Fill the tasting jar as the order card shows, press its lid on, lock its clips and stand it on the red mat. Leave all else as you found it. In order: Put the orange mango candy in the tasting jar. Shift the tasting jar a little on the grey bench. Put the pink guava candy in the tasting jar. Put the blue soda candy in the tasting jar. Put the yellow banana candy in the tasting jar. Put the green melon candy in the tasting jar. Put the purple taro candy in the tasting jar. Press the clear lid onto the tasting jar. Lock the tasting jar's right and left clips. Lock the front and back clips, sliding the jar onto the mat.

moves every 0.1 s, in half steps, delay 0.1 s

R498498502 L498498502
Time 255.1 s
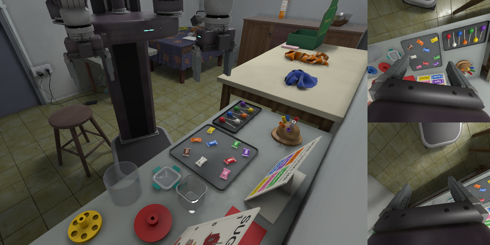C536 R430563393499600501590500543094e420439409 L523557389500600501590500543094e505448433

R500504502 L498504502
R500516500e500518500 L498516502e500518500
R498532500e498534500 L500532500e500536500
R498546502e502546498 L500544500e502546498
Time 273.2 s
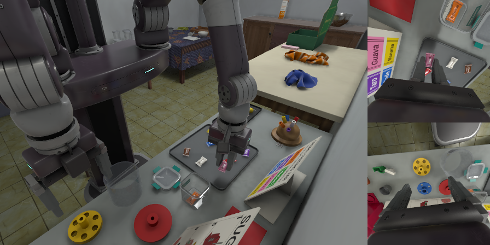C536 R454583307499600501558500581094e442459324 L530602344501600500414500552020e509488378

L431470438500516502500
L431486436498516500500
L438496445498512500500
L454500460498508502500
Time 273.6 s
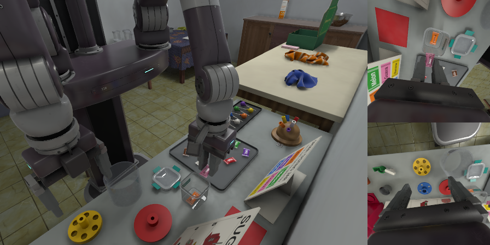C536 R454583307499600501558500581094e442459324 L517595331501600500421500562020e498485374

L476502480
L493500493500502500500
hold
hold
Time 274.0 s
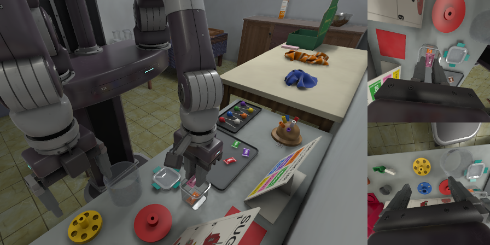C536 R454583307499600501558500581094e442459324 L510595325500600500424500565020e495487371

L498498502
hold
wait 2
L501516504
L503534504
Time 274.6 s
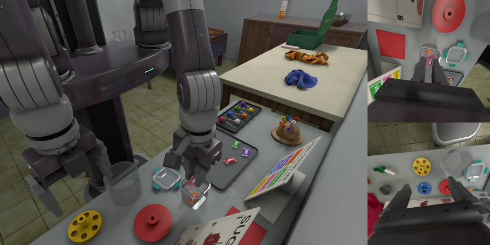C536 R454583307499600501558500581094e442459324 L510595325500600500424500565020e495487371

L503554504
L501566504
L500556502
L500536502498502500510
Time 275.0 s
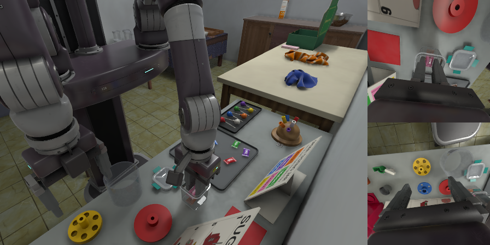C536 R454583307499600501558500581094e442459324 L511608325500600501424499565020e496496368

L498516502498502500503
hold
hold
L500498502
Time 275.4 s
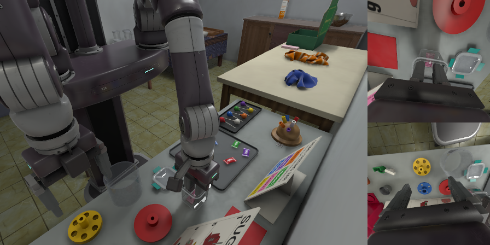C536 R454583307499600501558500581094e442459324 L511611325500600500424500565023e496500367

hold
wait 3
L498480502
L498458502
L501434504
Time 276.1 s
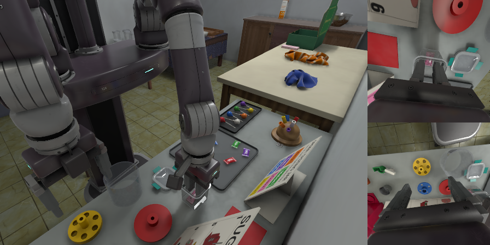C536 R454583307499600501558500581094e442459324 L511609325500600500424500565023e496498367

L502420510500504500507
L508438533500512500500
L518468560500518500500
L526488583502522500500
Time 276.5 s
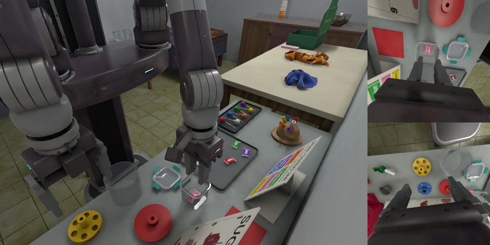C536 R454583307499600501558499581094e442459324 L512595330500600499428501570030e496486372

L531496596502524500500
L532500602500524500500
L530502604500524500500
L530506600502524500500
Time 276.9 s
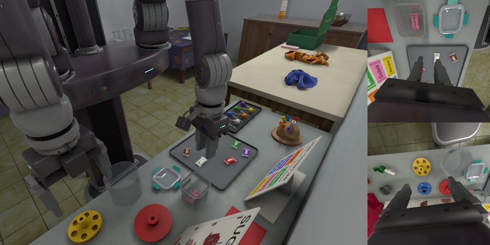C536 R454583307499600501558499581094e442459324 L518595350500600499442501581030e501478381

L530514600502524500500
Re498500500 L529530594502524500500e543504524
L525546587502524500500
L520554563502520498500
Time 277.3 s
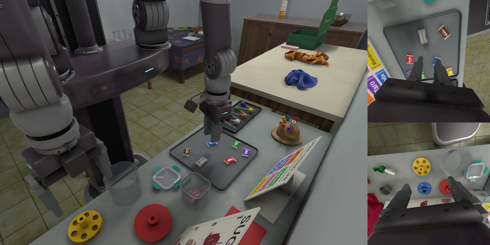C536 R454583307499600501558499581094e442459325 L524599370499600499457500590030e509476389

L512550538502514498500
L503530518500508500500
L501510506500504500500
hold
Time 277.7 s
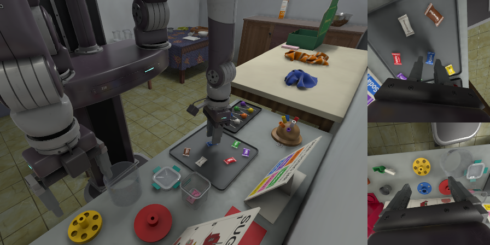C536 R454583307499600501558500581094e442459325 L527608377499600500466500594030e516482390

hold
hold
L497510505
L495522507
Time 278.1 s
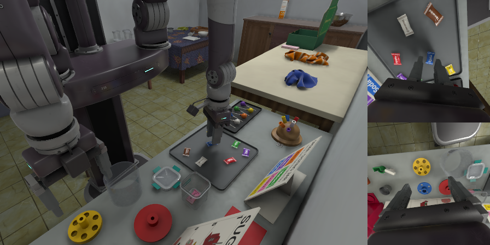C536 R454583307499600501558500581094e442459325 L527608377500600500466500594030e516483390

L497524507
L499522504
hold
L500502500
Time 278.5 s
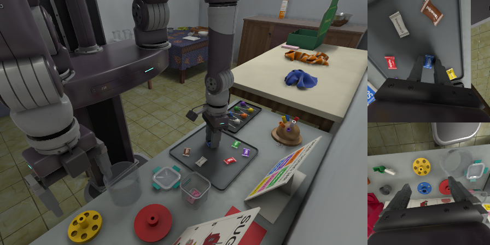C536 R454583307499600501558500581094e442459325 L526614378499600500466500594030e517487389

hold
L498498502500500500487
hold
hold
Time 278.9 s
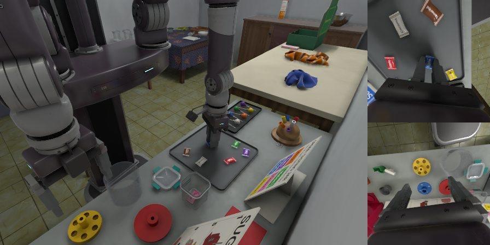C536 R454583307499600501558500581094e442459325 L526614378499600500466500594020e517488388

hold
L500490500
L500474500500498498500
L496454489500492500500
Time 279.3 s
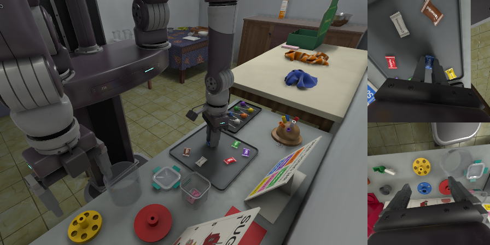C536 R454583307499600501558500581094e442459325 L526612378500600500466500594020e517487389

L488440470500482500500
L481444445500478500500
L475460423500476502500
L472470410498476502500
